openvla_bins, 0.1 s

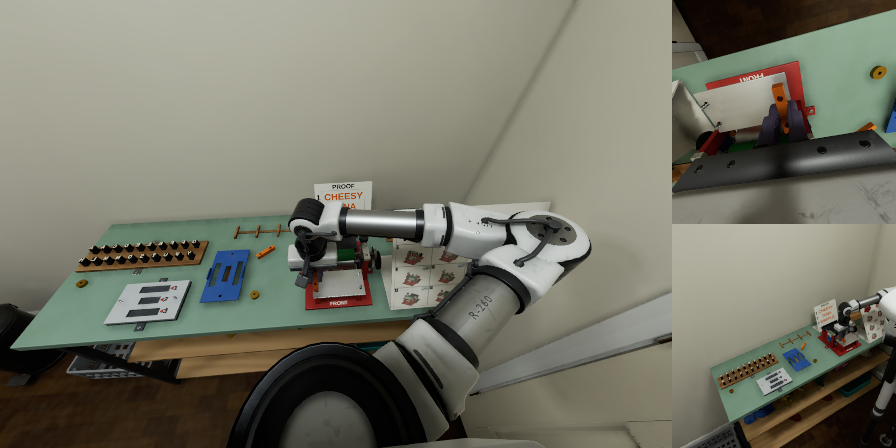R -55 143 602, -1 68 74, -100 6 -6, 12. Base. Camera 657, 0 -68 -73

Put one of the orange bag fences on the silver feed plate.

128 130 129 126 128 128 14 128 128 128
